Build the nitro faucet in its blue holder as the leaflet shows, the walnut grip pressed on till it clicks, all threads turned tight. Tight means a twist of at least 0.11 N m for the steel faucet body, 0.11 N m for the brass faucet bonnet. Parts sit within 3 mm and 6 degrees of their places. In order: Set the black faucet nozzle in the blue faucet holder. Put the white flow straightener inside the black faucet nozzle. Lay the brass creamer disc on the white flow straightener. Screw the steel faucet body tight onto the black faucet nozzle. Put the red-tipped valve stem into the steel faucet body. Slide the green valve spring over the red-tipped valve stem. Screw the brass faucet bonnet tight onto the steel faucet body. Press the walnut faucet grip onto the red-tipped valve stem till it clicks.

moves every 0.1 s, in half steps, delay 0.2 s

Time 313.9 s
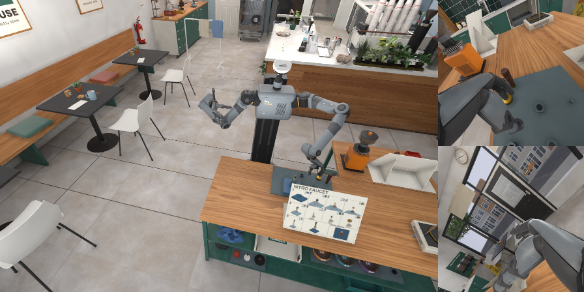C540 R512697563585499447447510416096t517487622i529606623m506607625r482607621e516773641 L678803520491598481400490499057t517490624i527416625m506416625r487460567e713700570

L535518510520490492500
L521510505517492493500
L509504501510496497500
hold
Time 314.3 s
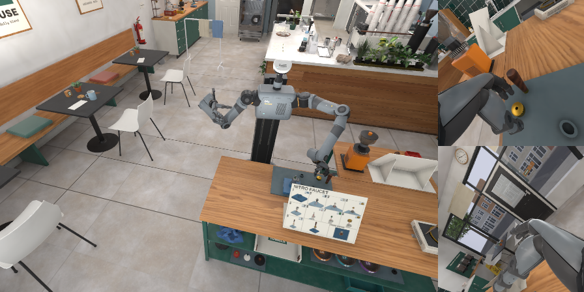C540 R512697563585499447447510416096t517487622i529606623m506607625r482607621e516773641 L691809524498600496401497490057t517490624i527416625m506416625r487460567e714704570

L500500500
hold
hold
L500502500i500501500m500501500
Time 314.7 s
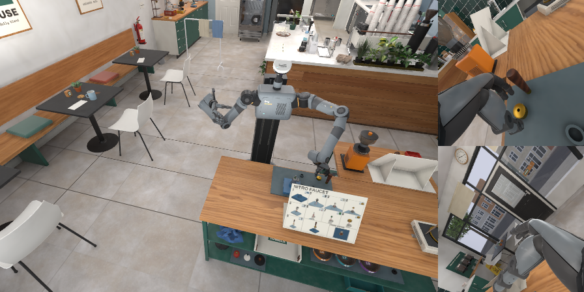C540 R512697563585499447447510416096t517487622i529606623m506607625r482607621e516773641 L692809524499600500401499489057t517490624i527416625m506416625r487460567e713705569

L500510500t500495500i500505500m500505500
L500520500501500498500
L500526500i500504500m500505500
L500528500i500501500m500502500r500500499
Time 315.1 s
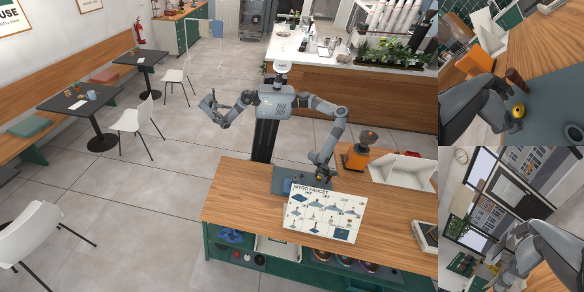C540 R512697563585499447447510416096t517487622i529606623m506607625r482607621e516773641 L692811524499600500401499488052t517488624i527419625m506419625r487460567e713705569

L501524498t500494499i500503500m500503499r500500498
L500518500t500500499i500501500m500501500r500500499
L500508500t500496500i500503500m500502500
Lt500501500i500499500m500499500r500500501
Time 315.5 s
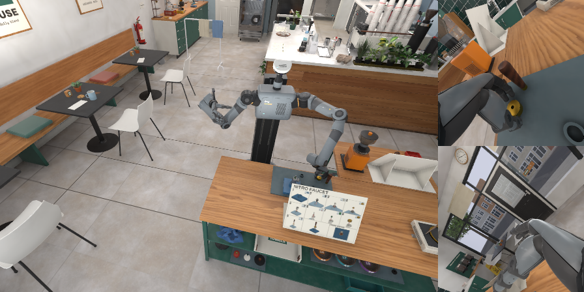C540 R512697563585499447447510416096t517487622i529606623m506607625r482607621e516773641 L692817524500600501401500488043t517483623i526423625m506423624r487460566e711709567

L500500500i500499500
Lt500496500i500505500m500505500
Lt500490500i499510500m500508500
Lt500498500i500501500m500501500
Lt500495499i500502499m500502499r500500499
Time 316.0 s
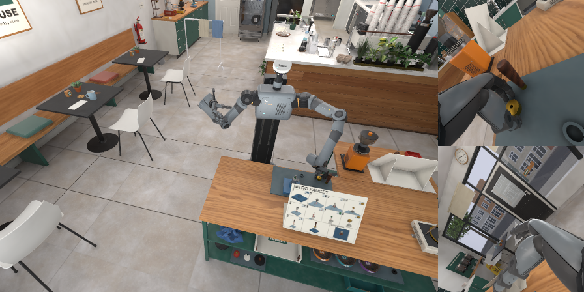C540 R512697563585499447447510416096t517487622i529606623m506607625r482607621e516773641 L692817524500600500401500488042t517482623i526424625m506424625r487460567e710710567

Lt500492499i500503499m500503499r500500497
Lt501490498i500505499m500506499
Lr500500497
Li500505500r500500497
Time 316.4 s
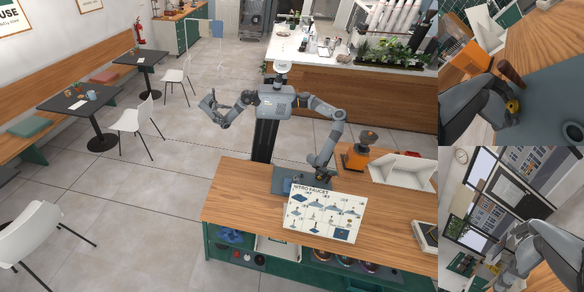C540 R512697563585499447447510416096t517487622i529606623m506607625r482607621e516773641 L692817524500600501401500488030t517475623i526429624m506429624r487460565e710710567

Lr500500497
Lt500492499m500505499r500500497
Lr500500497
hold
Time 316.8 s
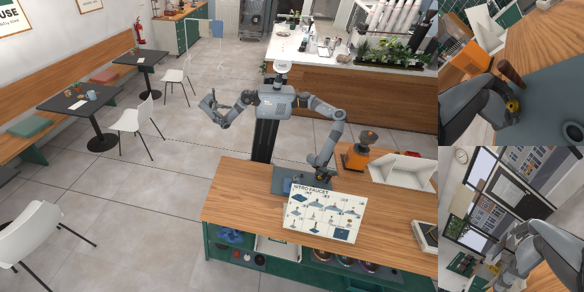C540 R512697563585499447447510416096t517487622i529606623m506607625r482607621e516773641 L692817524500600501401500488028t517475623i526430625m506430624r487460561e710710567

Lt501491498r500499498
L500494500
L498480499500504500500
L488466496498508499500t500491498r500499499
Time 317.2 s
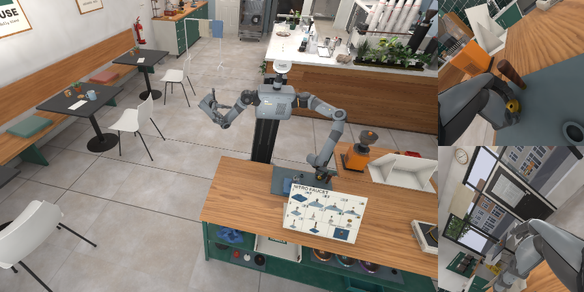C540 R512697563585499447447510416096t517487622i529606623m506607625r482607621e516773641 L692817524500600500401500488028t517475623i526430625m506430624r487459558e710710567

L471454492498510499500
L450448484500512500500
L431444476502514501500
L422444472500514500500
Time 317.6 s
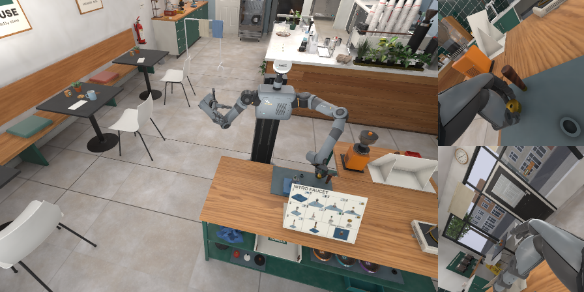C540 R513697563585499447447510416096t517487622i529606623m506607625r482607621e516773641 L689811523500600500400500494028t517475623i526430625m506430625r487458557e711706568

L419446470500514500500e454476475
L416448470500514500500e450478474
L416446470500514500500
L415448472500516500500
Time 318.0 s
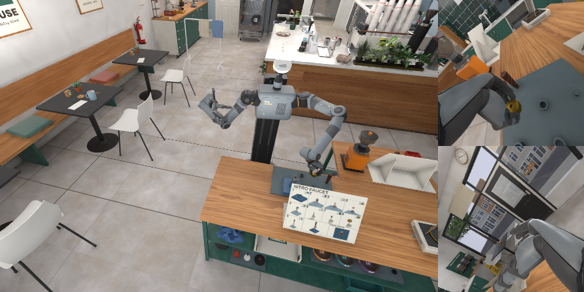C540 R512697563585499447447510416096t517487622i529606623m506607625r482607621e516773641 L673798517500600500400500505028t517475623i526430625m506430625r487458557e704701564

L417448472500514500500
L417448472500514500500
L417448472500514500500
L427454476499514502500
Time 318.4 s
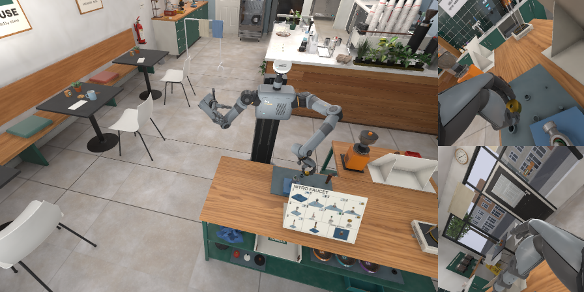C540 R512697563585499447447510416096t517487622i529606623m506607625r482607621e516773641 L654787510500600500401500516028t517475623i526430625m506430625r487458557e692698559

L439460479499514502500
L455470483500514500500
L471480489500516500500
L483488496500512500500
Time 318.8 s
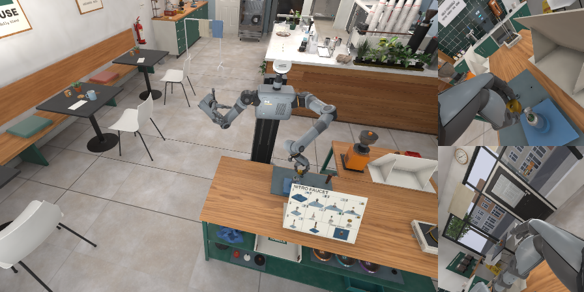C540 R512697563585499447447510416096t517487622i529606623m506607625r482607621e516773641 L638777505500600500403500526028t517475623i526430625m506430625r487458557e682695556

hold
hold
L501500498499500502500
hold
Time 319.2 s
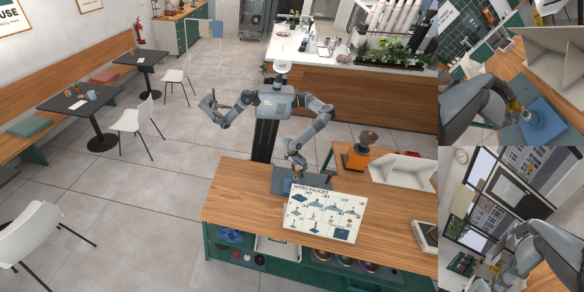C540 R512697563585499447447510416096t517487622i529606623m506607625r482607621e516773641 L633774503500600501406500534028t517475623i526430625m506430625r487458557e679694556

hold
hold
hold
L502510501
L502522501
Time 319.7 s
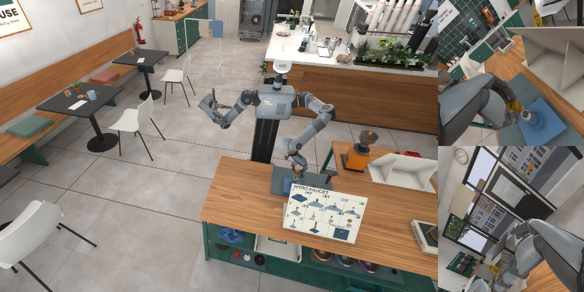C540 R512697563585499447447510416096t517487622i529606623m506607625r482607621e516773641 L633774503500600500406500534028t517475623i526430625m506430625r487458557e679694556

L502532501
L500536503
L499532502
L500526500t502492498r500499500
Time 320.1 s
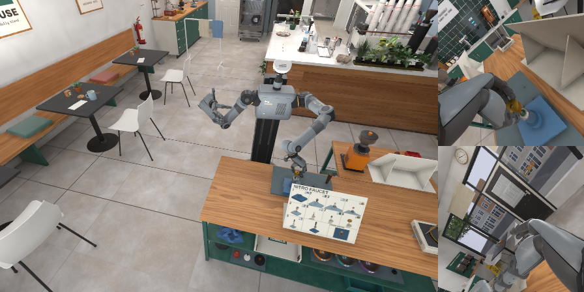C540 R512697563585499447447510416096t517487622i529606623m506607625r482607621e516773641 L634779503500600500406500534028t517475623i526430625m506430625r487458557e679696556

L500520500
L500514500
L500508500
hold
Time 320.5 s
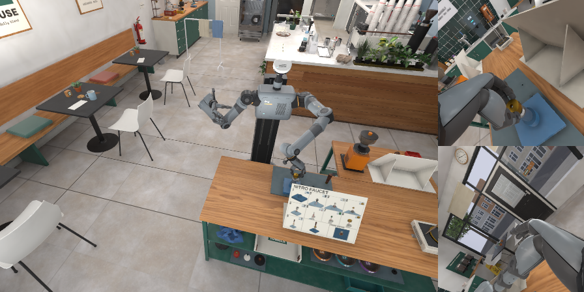C540 R512697563585499447447510416096t517487622i529606623m506607625r482607621e516773641 L633785504500600500406500534028t518475623i526430625m506430625r486457557e678699555

hold
hold
L502506501
L502514501t500492499i500505499
L500516500
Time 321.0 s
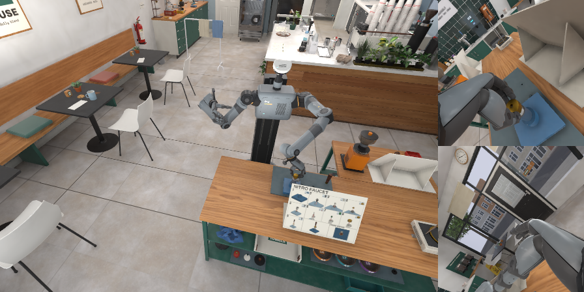C540 R512697563585499447447510416096t517487622i529606623m506607625r482607621e516773641 L633786503500600500406500534028t518475623i526430625m506430625r486457557e678700555

L501514498
hold
hold
hold
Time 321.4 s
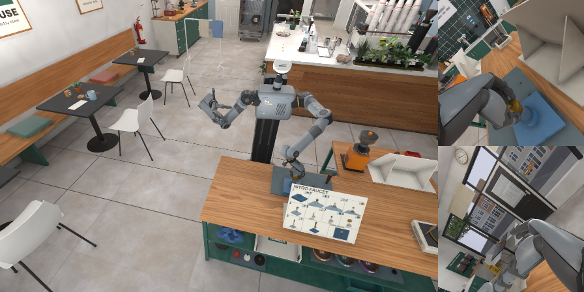C540 R512697563585499447447510416096t517487622i529606623m506607625r482607621e516773641 L634789503500600500406500534028t517475624i526430625m506430625r486457557e677702554

L500502500
L500504500
hold
hold
Lt500491498i500504499
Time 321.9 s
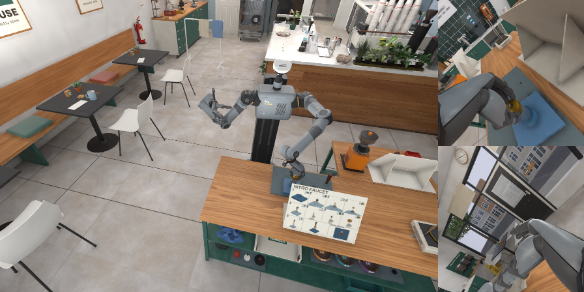C540 R512697563585499447447510416096t517487622i529606623m506607625r482607621e516773641 L634790503500600500406500534028t517475624i526430625m506430625r486457557e677702554

hold
hold
L500502500
hold
hold
L500502500
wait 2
L500502500501538498500
L499502502501576498500t500493498m500504499
L500500503500588500500i500503499
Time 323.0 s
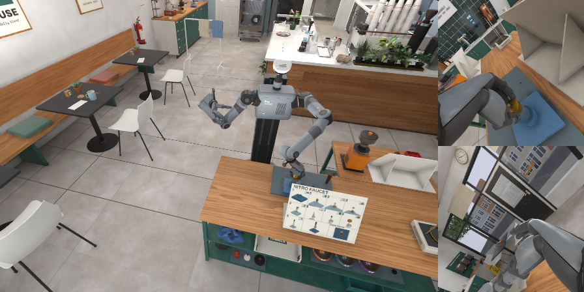C540 R512697563585499447447510416096t517487622i529606623m506607625r482607621e516773641 L633790503500600500407500537028t517475623i526431625m506430625r486457557e677702554

L500500503500588500500m500503499
L502500501500588500500
L502500501500588500500t500494499
L502500501500588500500e558482528
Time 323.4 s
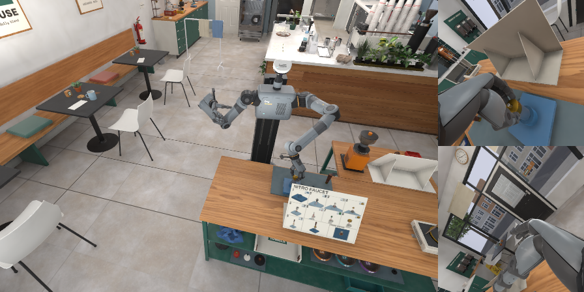C540 R512697563585499447448510416096t517487622i529606623m506607625r482607621e516773641 L633790504500600500450500587028t517475623i526430624m506430625r486457557e688696558

L502500501500586500500
L502502501500580500500
L502502501502574501500e528490519
L503500500500554500500t500497500i500501500m500502500
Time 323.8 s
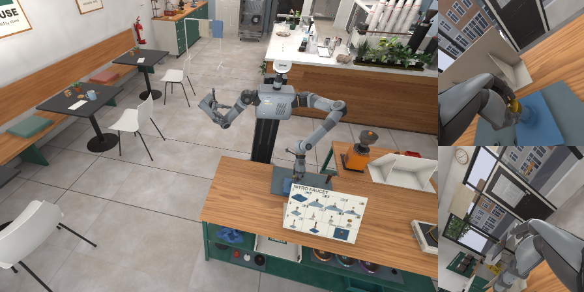C540 R512697563585499447448510416096t517487622i529606623m506607625r482607621e516773641 L634790504501600500514500599028t517475623i526430624m506430624r486457557e701692564

L501500498499522502500t500501500i500501500m500501500
L500502500502486501500t500501500i500499500m500499500
L501504498502448501500t500501500i500498500m500498500e484506489
L500504497500426500500t500502500i500497500m500497500
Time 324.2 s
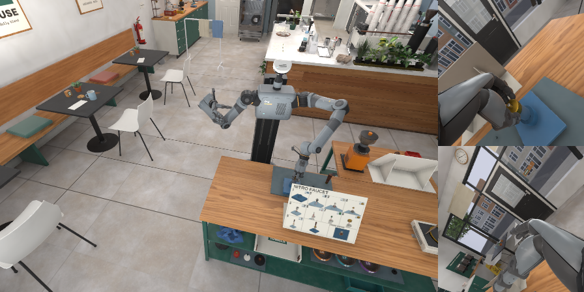C540 R512697563585499447447510416096t517487622i529606623m506607625r482607621e516773641 L634790504500600500542500591030t517476623i526430624m506430625r486457557e705691567

L499500494499410502500t500503500i500497500m500497500
L499498494499398502500t500503500r500500501
L500498497498394499500t500503500r500501505
L500498500498392499500
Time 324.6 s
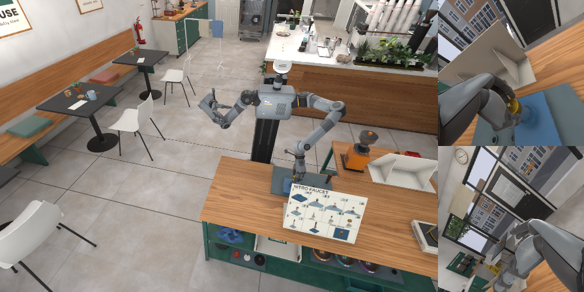C540 R512697563585499447447510416096t517487622i529606623m506607625r482607621e516773641 L634790504499600501485499599036t517479623i526426624m506426625r486457557e699693563

L500498500500390500500r500501505e422528472
L500498500500392500500i500499500r500501504
L499500502500392500500r500501504
L499502502500392500500r500501503
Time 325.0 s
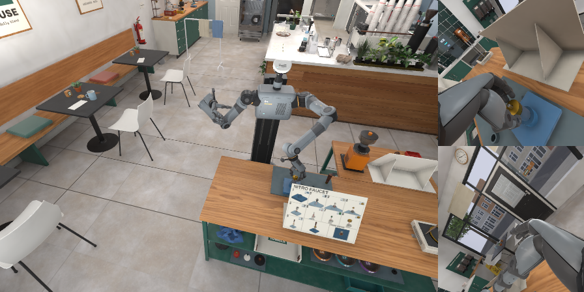C540 R512697563585499447447510416096t517487622i529606623m506607625r482607621e516773641 L634790503499600500418499557039t517481623i526426624m506425625r487458563e684698556

L500500500500394500500
L500498500500394500500t500499500i500501500m500502500
L502500501499394502500t500495500i500504500m500505500
L502500501499398502500m500505500
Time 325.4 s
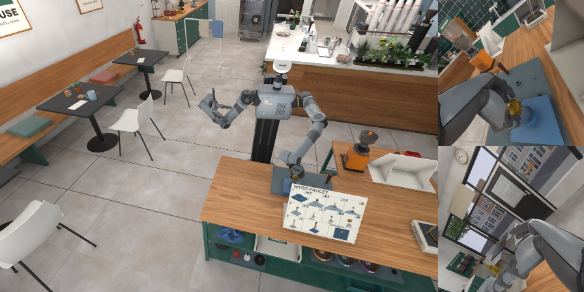C540 R512697563585499447447510416096t517487622i529606623m506607625r482607621e516773641 L634790504500600500403500478039t517481623i526425624m506425625r487460566e670709553

L504500501500432500500t500496500i500504500m500505500
L503500500t500501500i500504500m500504500
Li500504500
Lt501497500i500499500m500501499
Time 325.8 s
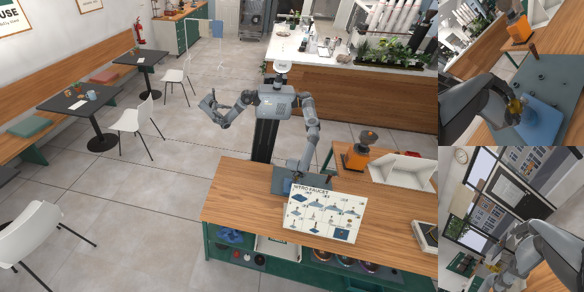C540 R512697563585499447447510416096t517487622i529606623m506607625r482607621e516773641 L634790504500600500433501426031t516477623i526429624m506431625r487460566e662718554

Lt501492499i500500499m500502499r500500499
Lt501490499i500501500r500500497
Li500503500m500503499
L502500501500504500500i500505500m500504499r500500497
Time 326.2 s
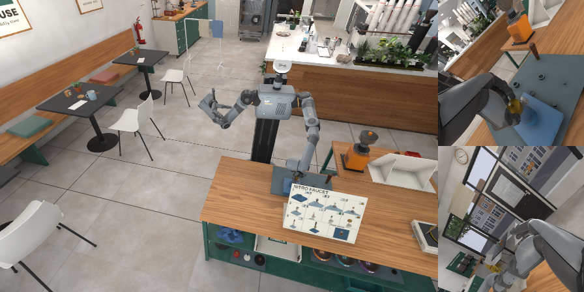C540 R512697563585499447447510416096t517487622i529606623m506607625r482607621e516773641 L634790504500600500433500426029t516477623i526430624m506432625r487460566e661718554

L500500500500540500500m500505499r500500497
L500500497500584500500r500500497
L501500498500604500500i500504499r500500497
L500500500501606498500
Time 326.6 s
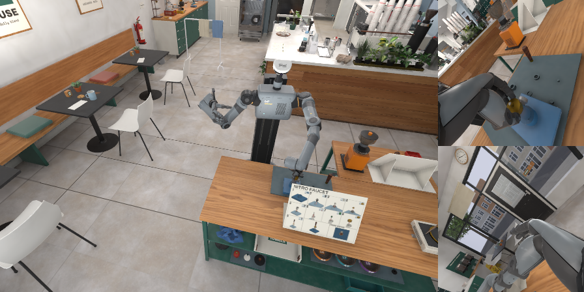C540 R512697563585499447447510416096t517487622i529606623m506607625r482607621e516773641 L634790504500600500418500442028t517476624i526430625m506433625r487460562e663717554

L500502500501606498500t500492498r500499497
L498502499501606498500
L500500500501606498500
L499500502500606500500r500499499
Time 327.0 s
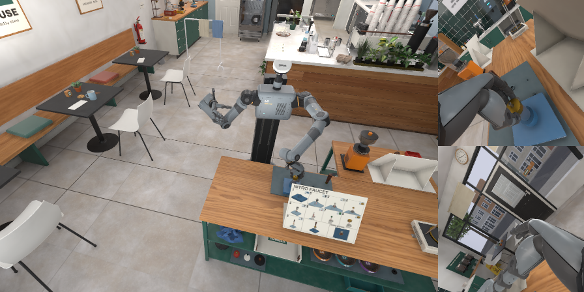C540 R512697563585499447448510416096t517487622i529606623m506607625r482607621e516773641 L634790503500600500402500521028t516476624i526430625m506433625r487459558e673705554

L499502502500606500500
L499502502501606498500
L499502502501606498500
L500502503502604501500e566480534
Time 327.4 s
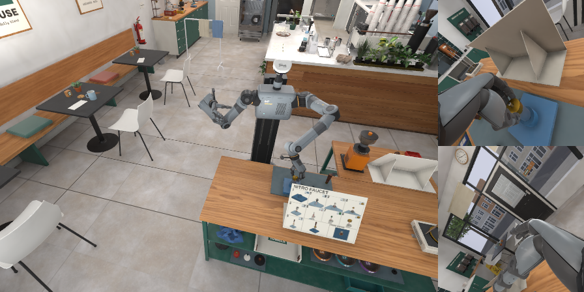C540 R512697563585499447448510415096t517487622i529606623m506607625r482607621e516773641 L634790503500600500448500586028t516476623i526430625m506433625r487458557e688696557

L500502503502592501500
L499504502500576500500
L499504502500568500500t501493499m500503499e520492514
L500502500500544500500t500497500i500501500m500501500
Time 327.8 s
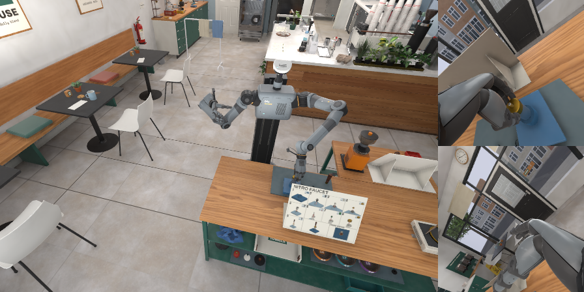C540 R512697563585499447448510416096t517487622i529606623m506607625r482607621e516773641 L634790504501600500520500598028t516476623i526430625m506433625r486458557e702692564

L500502497502512501500t500501500i500499500m500499500
L499504502502474501500t500501500m500499500e496508495
L499502502502440501500t500502500i500498500m500498500
L498500499500420500500t500502500i500498500m500498500
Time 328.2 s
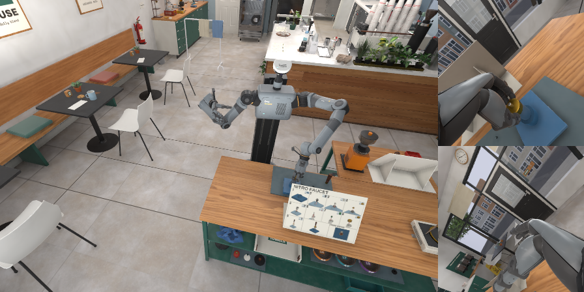C540 R512697563585499447447510416096t517487622i529606623m506607625r482607621e516773641 L634791504500600500541500591030t516477624i526429625m506432625r486458557e704691566

L498496496499404502500t500504500i500495500m500496500
L498496496499394502500i500497500m500494499r500501505
L501498496498392499500t501502500r500502506
L500500497498390499500m500498500r500502506e417522469
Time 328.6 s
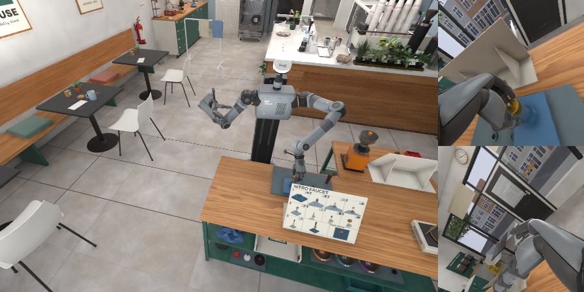C540 R512697563585499447447510416096t517487622i529606623m506607625r482607621e516773641 L634790504499600501480499598037t516480624i526426625m506428625r487458557e698693562

L498498499500390500500r500501505
L500496500500390500500m500501500r500500504
L499500502500392500500
L500502503500392500500
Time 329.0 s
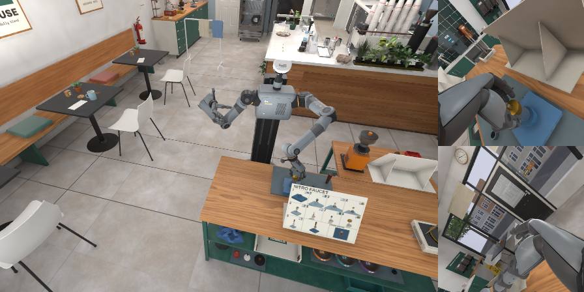C540 R512697563585499447447510416096t517487622i529606623m506607625r482607621e516773641 L634790503499600500414499552040t517481624i526425625m506424625r487460565e682698556

L502500501500392500500
L500498500500394500500t500497500i500504500m500503500
L502500501500396500500t500495500i499505500m500505500
L502500501500406500500t500495500i499505500m500505500
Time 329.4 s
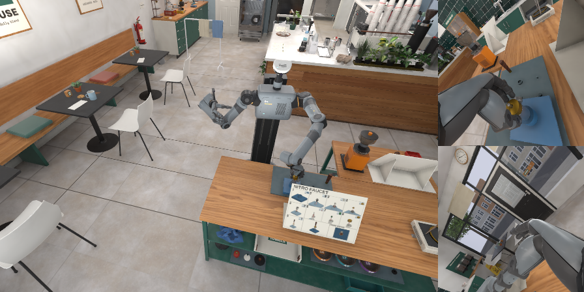C540 R512697563585499447447510416096t517487622i529606623m506607625r482607621e516773641 L634790504500600500404500471040t517481624i526425625m506425624r487460566e669709553

L503500500497446500500t500496500i499506500m500505500
L503500500497494500500t500500499i500501500m500501500
L501500498500550500500t501496499i500502499m500501499r500500499
L500500497501590498500t501493499i500502499m500501499r500500497
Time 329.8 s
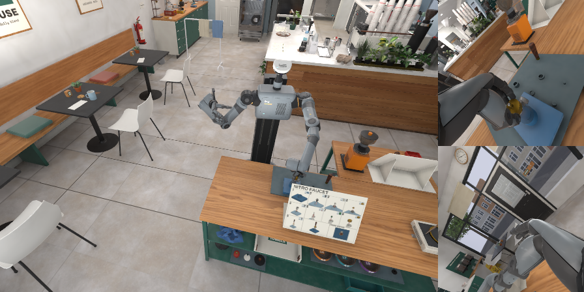C540 R512697563585499447447510416096t517487622i529606623m506607625r482607621e516773641 L634790504500600500432500426030t516478624i526431625m506431625r487460566e662718554

L498498499501606498500
L500498500501608498500t500494499i500503499m500503499r500500497
L503498500500606500500i500504499r500500497
L503498500500606500500t500494499i500505499m500504499r500500497
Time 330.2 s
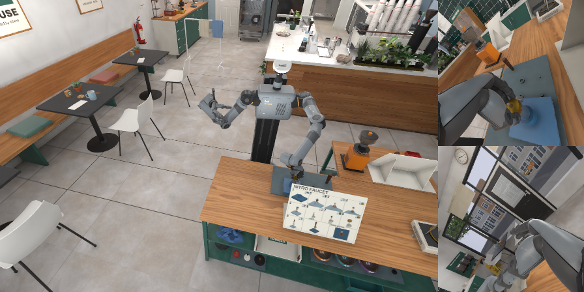C540 R512697563585499447447510416096t517487622i529606623m506607625r482607621e516773641 L634790504500600500401500484029t517476623i526430625m506430624r487460564e668711553

L500500500501606498500r500500497
L499500502501606498500
L499500502500606500500t500493499r500499497
L500500503500606500500
